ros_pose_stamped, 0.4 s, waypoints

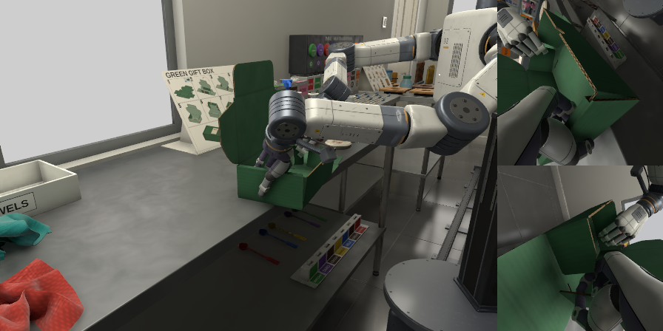R 578 141 36, 52 -8 -85, 17 99 1, 0, tips 15 36 107, 19 50 108, 6 45 62, -10 43 56, -22 42 51. L 664 373 28, 47 -5 -88, 34 93 13, 12, tips 16 -24 123, 21 -52 124, 5 -51 126, -12 -58 121, -27 -49 109. Base. Camera 637 1125 348, 8 -94 -33, -100 -8 -2
right_pose: {position: {x: 0.5780, y: 0.1413, z: 0.0363}, orientation: {x: 0.082, y: 0.958, z: -0.021, w: 0.275}}
right_gripper: {position: 0.0000}
right_thumb: {thumb_x: 0.0154, thumb_y: 0.0361, thumb_z: 0.1066}
right_index: {index_x: 0.0192, index_y: 0.0501, index_z: 0.1083}
right_middle: {middle_x: 0.0065, middle_y: 0.0449, middle_z: 0.0621}
right_ring: {ring_x: -0.0103, ring_y: 0.0431, ring_z: 0.0562}
right_little: {little_x: -0.0219, little_y: 0.0416, little_z: 0.0511}
left_pose: {position: {x: 0.6636, y: 0.3731, z: 0.0281}, orientation: {x: 0.183, y: 0.953, z: 0.020, w: 0.240}}
left_gripper: {position: 0.0122}
left_thumb: {thumb_x: 0.0161, thumb_y: -0.0242, thumb_z: 0.1231}
left_index: {index_x: 0.0207, index_y: -0.0519, index_z: 0.1245}
left_middle: {middle_x: 0.0049, middle_y: -0.0510, middle_z: 0.1260}
left_ring: {ring_x: -0.0123, ring_y: -0.0583, ring_z: 0.1205}
left_little: {little_x: -0.0274, little_y: -0.0493, little_z: 0.1094}
base: {forward: 0.0000, left: 0.0000, turn_left: 0.000}

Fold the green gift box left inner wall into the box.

right_pose: {position: {x: 0.5783, y: 0.1411, z: 0.0352}, orientation: {x: 0.082, y: 0.958, z: -0.023, w: 0.274}}
right_thumb: {thumb_x: 0.0161, thumb_y: 0.0524, thumb_z: 0.0957}
right_index: {index_x: 0.0233, index_y: 0.0340, index_z: 0.0962}
right_middle: {middle_x: 0.0064, middle_y: 0.0454, middle_z: 0.0631}
right_ring: {ring_x: -0.0106, ring_y: 0.0427, ring_z: 0.0558}
right_little: {little_x: -0.0215, little_y: 0.0415, little_z: 0.0511}
left_pose: {position: {x: 0.6670, y: 0.3792, z: 0.0261}, orientation: {x: 0.166, y: 0.958, z: -0.020, w: 0.232}}
left_gripper: {position: 0.0000}
left_thumb: {thumb_x: 0.0166, thumb_y: -0.0435, thumb_z: 0.1182}
left_index: {index_x: 0.0189, index_y: -0.0342, index_z: 0.1188}
left_middle: {middle_x: 0.0052, middle_y: -0.0373, middle_z: 0.1189}
left_ring: {ring_x: -0.0123, ring_y: -0.0581, ring_z: 0.1205}
left_little: {little_x: -0.0273, little_y: -0.0492, little_z: 0.1094}
